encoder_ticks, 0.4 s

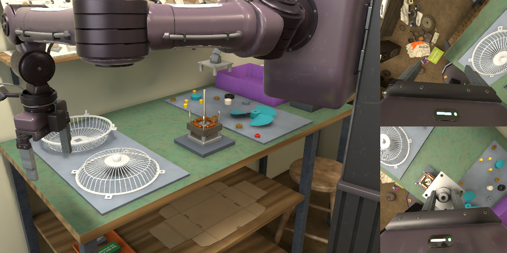R joints 124 60 -113 125 -74 9 -55, 447 -203 284, 23 13 -96, 49 -87 0, 37. L joints 114 76 -118 93 -84 5 125, 443 461 196, 0 0 -100, 33 -95 0, 110. Torso joints 778. Base. Camera -218 866 589, 54 -74 -41, -81 -58 -1
3461,2729,765,3466,1211,2150,1426,37,3342,2909,702,3105,1089,2110,3472,110,778,0,0,2048

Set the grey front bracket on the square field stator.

3450,2698,747,3518,1249,2118,1504,27,3342,2909,702,3106,1090,2110,3473,110,779,0,0,2048
